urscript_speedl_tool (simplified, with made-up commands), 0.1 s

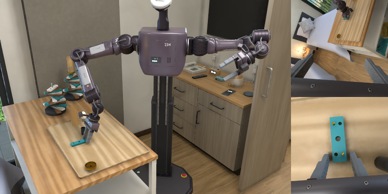R -360 927 1452, -36 91 -22, -52 0 86, 44. L 395 478 1362, -86 50 -10, 39 77 51, 110. Base. Camera 951, 0 41 91, 100 0 0

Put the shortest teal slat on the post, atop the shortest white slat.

right: speedl(in_tool([-0.007, 0.002, 0.005, 0.03, 0.05, 0.02]), a=5)
right: rq_move(245)
left: speedl(in_tool([0.000, 0.000, 0.000, 0.00, 0.00, 0.00]), a=5)
left: rq_move(0)
set_base([0.000, 0.000, 0.00])
